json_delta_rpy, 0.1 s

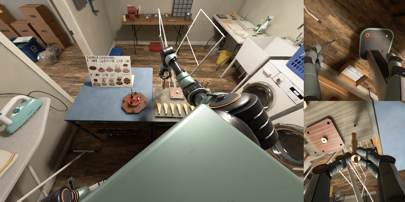R 556 -530 1012, 7 -14 -99, 85 53 -1, 8, tips 0 -13 145, 12 12 146, -12 12 147. L 226 256 924, 0 4 -100, -3 -100 -4, 126, tips 0 75 145, 12 -74 147, -12 -74 147. Base. Camera 110 -45 1597, 45 -35 -82, -61 -79 0

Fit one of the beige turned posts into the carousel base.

{"right": {"position": {"x": 12.3, "y": 21.4, "z": -0.6}, "rotation": {"roll": 0.2, "pitch": -0.4, "yaw": 3.7}, "grip": 0.00}}
